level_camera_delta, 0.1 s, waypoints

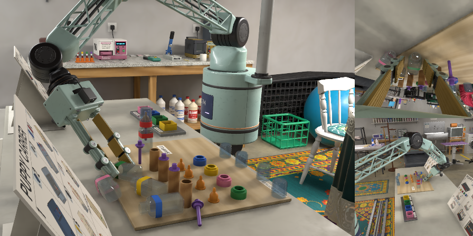R -140 377 909, 61 71 -36, 48 2 88, 54. Base. Camera 418, 1 26 96, 100 -3 0

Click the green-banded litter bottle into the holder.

R500500500500500500463
